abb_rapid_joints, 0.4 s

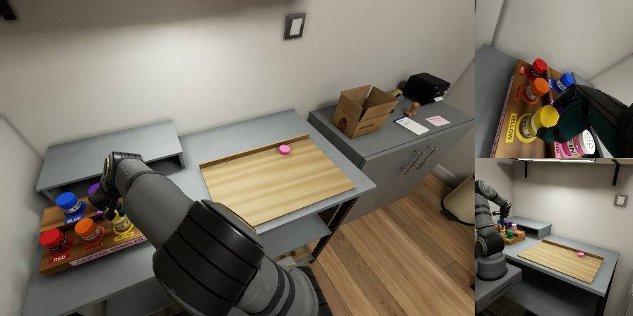R joints -82 24 -56 103 57 38 -57, 429 322 967, -1 0 -100, 59 80 0, 25, tips 13 13 105, 13 63 106, 6 38 53. Torso joints 511. Base. Camera 14 129 1485, 65 -27 -71, -38 -93 0
MoveAbsJ [-82.3,24.3,-55.7,103.3,56.6,37.8,-57.1], vmax, fine, tool0;
g_MoveTo 25.2;
Set_thumb [13.4,12.7,104.5];
Set_index [13.5,63.0,105.5];
Set_middle [5.6,38.0,52.9];
Set_torso [510.6];
Set_base [0.0,0.0,0.0];

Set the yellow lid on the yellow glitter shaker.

MoveAbsJ [-82.2,25.7,-56.0,104.0,59.5,37.5,-59.6], vmax, fine, tool0;
g_MoveTo 10.1;
Set_thumb [14.6,26.8,102.5];
Set_index [14.8,48.9,103.2];
Set_middle [5.6,38.0,52.8];
